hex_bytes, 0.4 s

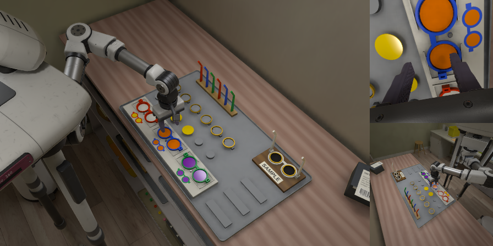R -70 1068 896, 0 100 0, -83 0 -56, 53. Base. Camera 1134, -1 76 65, 100 1 0

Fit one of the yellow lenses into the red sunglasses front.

91D5398B080680880E746800800800
